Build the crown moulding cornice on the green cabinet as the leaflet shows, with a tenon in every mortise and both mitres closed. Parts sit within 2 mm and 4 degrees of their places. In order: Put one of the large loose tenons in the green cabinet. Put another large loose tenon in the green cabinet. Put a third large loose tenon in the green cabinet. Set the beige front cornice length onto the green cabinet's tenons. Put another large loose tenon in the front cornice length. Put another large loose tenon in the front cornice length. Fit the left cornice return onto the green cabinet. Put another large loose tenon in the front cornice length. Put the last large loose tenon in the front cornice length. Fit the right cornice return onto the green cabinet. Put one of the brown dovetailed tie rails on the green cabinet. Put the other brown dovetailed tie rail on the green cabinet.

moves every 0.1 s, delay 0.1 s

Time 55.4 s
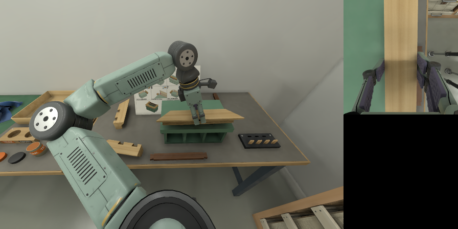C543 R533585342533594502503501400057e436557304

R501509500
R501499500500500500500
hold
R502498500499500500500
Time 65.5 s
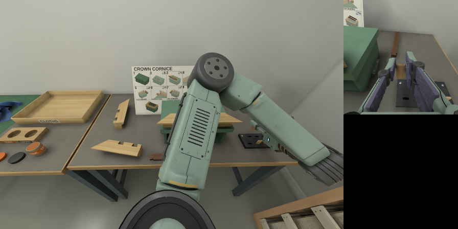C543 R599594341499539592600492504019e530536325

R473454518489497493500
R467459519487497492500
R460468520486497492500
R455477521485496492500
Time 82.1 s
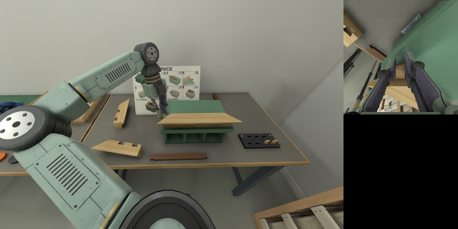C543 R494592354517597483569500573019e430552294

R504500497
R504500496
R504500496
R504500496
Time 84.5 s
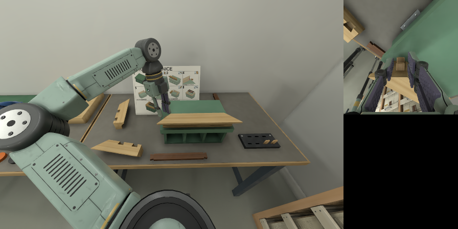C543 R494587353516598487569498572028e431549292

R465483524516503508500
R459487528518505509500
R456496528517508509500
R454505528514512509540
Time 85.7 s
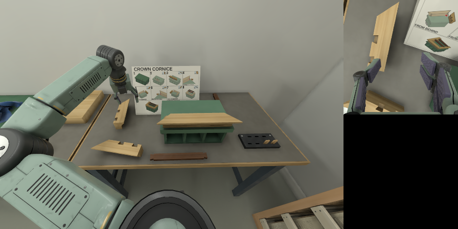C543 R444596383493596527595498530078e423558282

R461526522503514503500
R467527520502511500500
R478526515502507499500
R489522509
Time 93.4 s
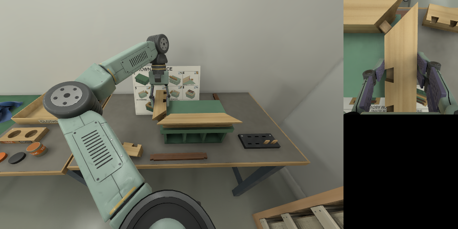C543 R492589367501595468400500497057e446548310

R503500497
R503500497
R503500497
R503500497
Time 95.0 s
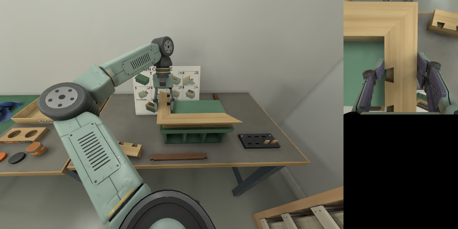C543 R497590362501595468400500497057e444547309

hold
hold
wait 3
R500500500500500500515
hold
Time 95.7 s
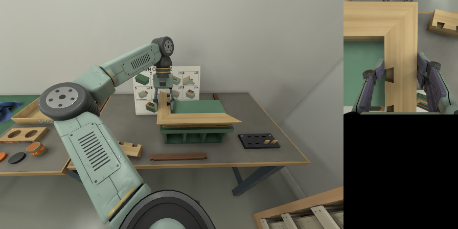C543 R497590362501595468400500497057e445547309

hold
hold
hold
hold
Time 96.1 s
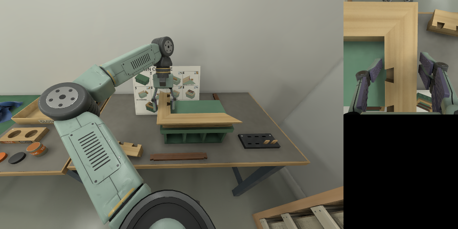C543 R497590362501595468400500497072e444548309

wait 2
R500487502501499500500
R501473505502497500500
R506466507505491503500
R510469508508485505500
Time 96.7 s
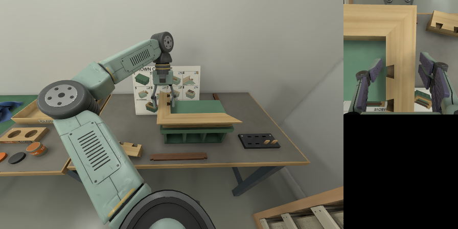C543 R497583363502595470400500494072e447543309

R515474508511479506500
R519479507512477505500
R527485503513476504500
R534490499513476503500e505490497
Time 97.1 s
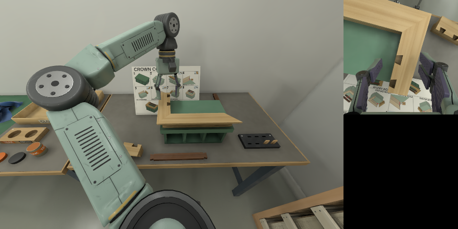C543 R503574366500598482405495469072e449536307

R540496496513476502500e504503506
R544499495513476500460e506508512
R547500494512476499460e510509515
R550500492513475498460e515508518
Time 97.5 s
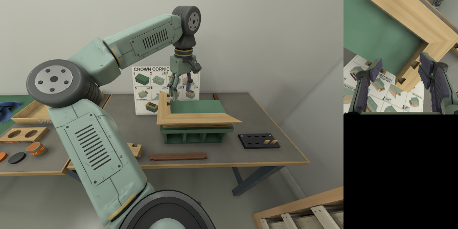C543 R518571365500600501421500439072e452534308

R550502491513475497460e518504517
R552502491513476496500e523501517
R553503490513476495500e528501519
R554504490513476494500e533505522
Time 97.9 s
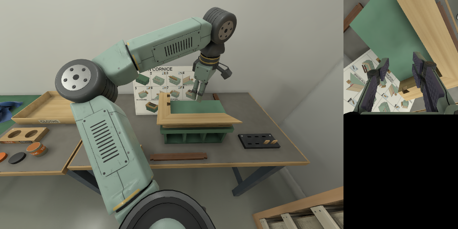C543 R539572361499598519447516417042e460536315

R555505490513476492500e537501520
R556505489513477491500e542503521
R554505489513478491500e543499516
R554506488513478489500e548502516
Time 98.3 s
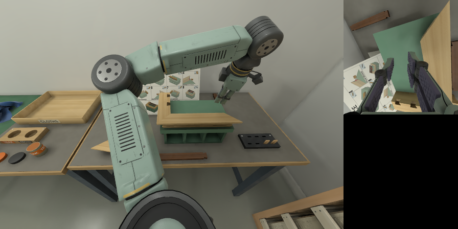C543 R561573357499593537479536409027e475537323

R552507489513478488500e548503513
R551508488513478487500e550500509
R548509488513479487500e549496503
R547509488513480486500
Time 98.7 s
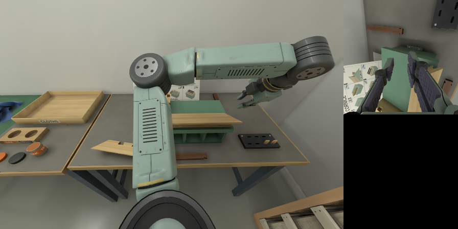C543 R583576353498585553514553416027e495537329

R545510488513481485500
R543511488513482484500
R539512488514483483500
R537514487514483482500
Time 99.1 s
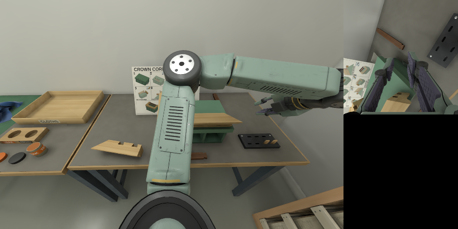C543 R602580348498574567546561435027e515536328

R533516488513484481500
R530518487513485481500
R525521486513486481500
R521522486513487480500
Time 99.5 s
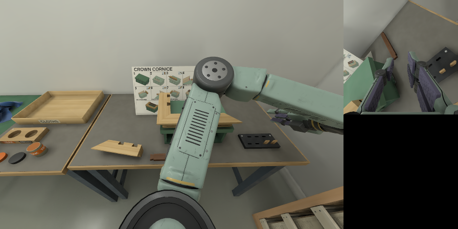C543 R616587342498560580574555461027e534539325

R516526486513488479500e531517492
R511528485513489479500
R509531484513490478500e529522492
R508532485513491478500e530516487
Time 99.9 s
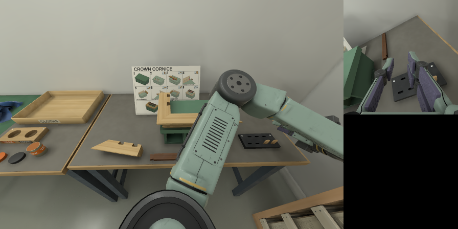C543 R623597336498544590592536485027e548546322

R507533488511492480500e530508482
R506531490509494483500e528505480
R505530493507496487500e523508484
R503529496505497490500e518515490
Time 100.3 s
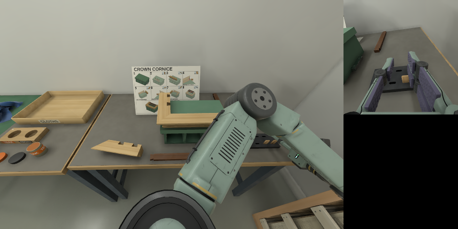C543 R627610331498529596600510500027e560552315

R502526500503498494500e511517496
R500523502
R500514502
R500505501
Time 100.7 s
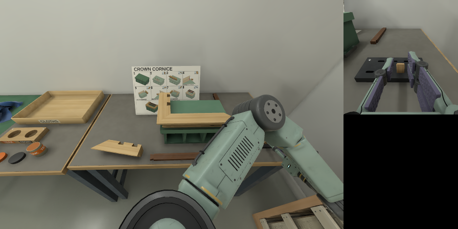C543 R627621331497524597600500503027e565558313

hold
hold
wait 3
R500502505
R499504510
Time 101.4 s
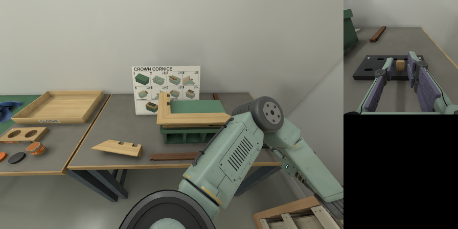C543 R627623331497524597600500503027e566559313

R499505513500500499500
R500504512
R500502507
hold
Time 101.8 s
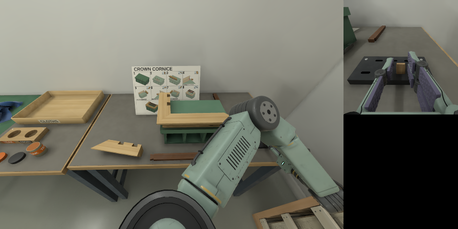C543 R627624335497524597600500503027e564559314

hold
R500500500500500500473
hold
hold
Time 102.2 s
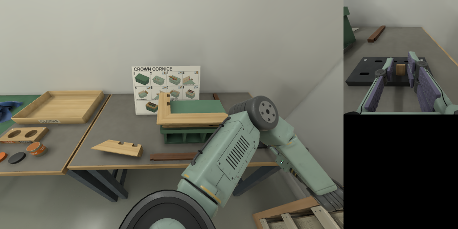C543 R627624336497524597600500503025e564559315

hold
hold
hold
hold
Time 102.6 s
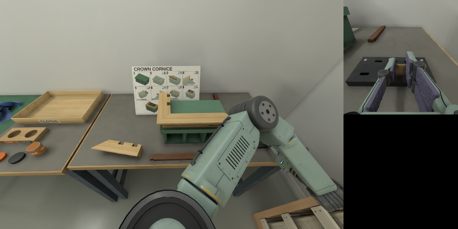C543 R627625336497524597600500503019e564559315

hold
hold
hold
R500489500
R500478500498501501500
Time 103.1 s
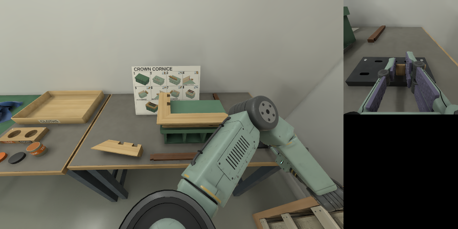C543 R627624336497524597600500503019e564559315

R498471501492501504500
R495472503486501508500
R489472507482502510500
R482473511479503511500
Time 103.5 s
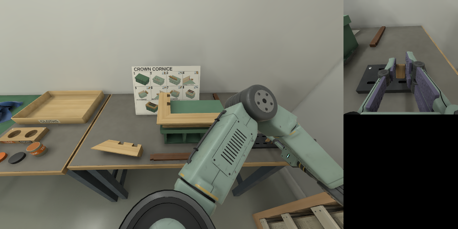C543 R626614336497534594600505501019e558551317

R473473515478504512500
R467475517477505512500e446485522
R463476519477505511500e442492522
R460477521477505510500e442502522
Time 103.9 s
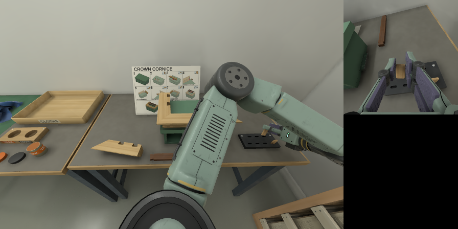C543 R617603342495560580598520491019e539540324

R459477521478506509500e446507518
R459479521478507509500e451507513
R462482520478507508500
R466485518478508508500
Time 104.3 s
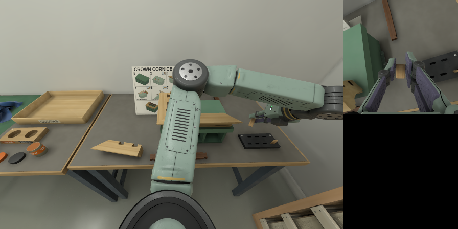C543 R600594350492582557593527474019e516542331

R469489515477508507500
R473493513478509506500e483503502
R478496511477509506500
R482500508477509505500
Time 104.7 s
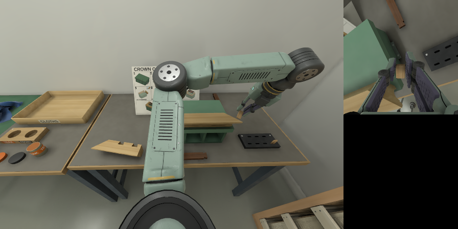C543 R587589356489595529586524455019e504543332

R486505506477509504500
R488508504478510503500e505511504
R490512502480509502500e505506502
R491514501483507501500e503503501
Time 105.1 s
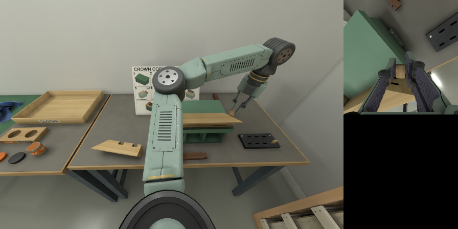C543 R580590359485599499578511438019e505548334

R492517499489504501500e500506502
R494517497494502500500e496508503
R497512497498501500500
hold
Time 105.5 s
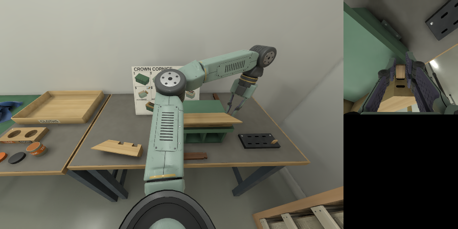C543 R577596359483597483573500432019e505550335

hold
hold
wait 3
R499500500
R498500498
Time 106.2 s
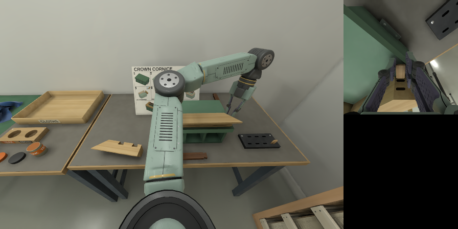C543 R577598358483597482573500431019e504551335

R496500496
R496500496
R496500497
R498500497
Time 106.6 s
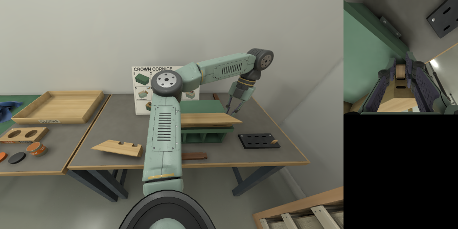C543 R575598357483597482573500431019e502551335

R498499497
R498499497
R497500497
R497500497
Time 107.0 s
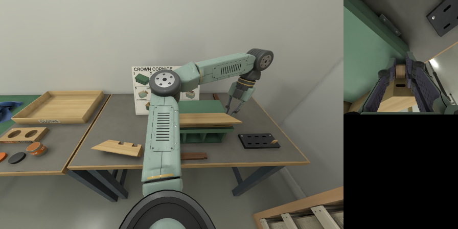C543 R574598356484597482573500431019e501551335

R496500497
R496500496
R496500495
R496500495
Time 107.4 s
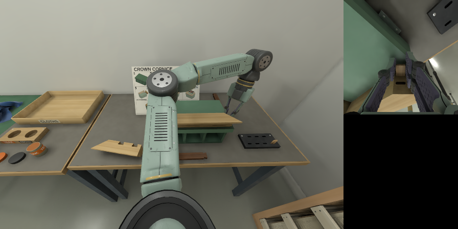C543 R573598354484597482573500431019e499550335

R496500496
R495500496
R496500497
hold
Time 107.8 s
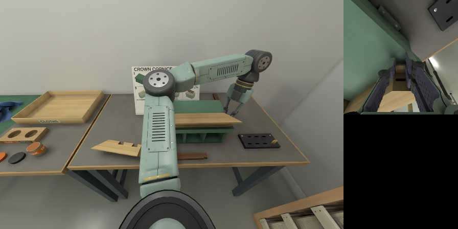C543 R571598353484597482573500432019e497550335

hold
hold
R500500500500500501510
R500500500500500501509
hold
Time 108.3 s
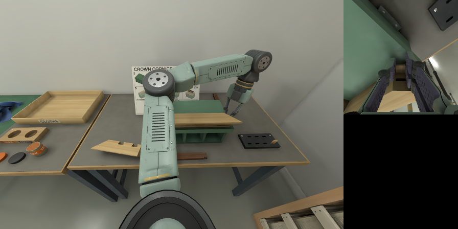C543 R571598352483597482573500432020e496550334

hold
hold
hold
R505489505502500500500
R511477510505498499500
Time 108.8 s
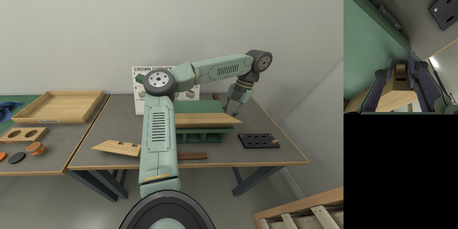C543 R571598353483597482573500432028e497550334

R515471513512495499500
R516471514519492499500
R517476511523491498500
R519480508524491497500
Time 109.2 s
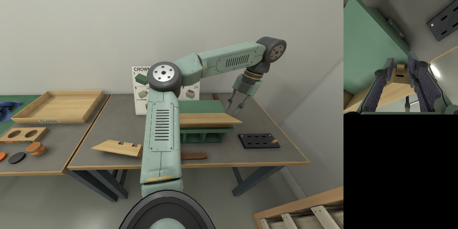C543 R577586358485599501578512439028e502540331

R523489502524491496500e507483492
R529497495525490495500e513496498
R533506487524490494500e519509504
R536511483524491493500e526509503
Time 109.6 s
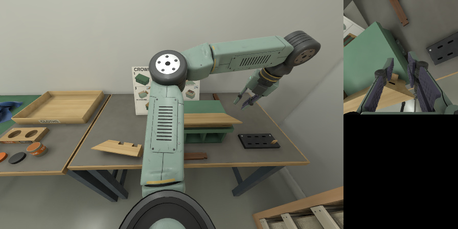C543 R586582359488595529586525455028e505536329

R539516479524491493500e533503499
R541519476525492492500
R543522473524492491500
R543524472523493490500
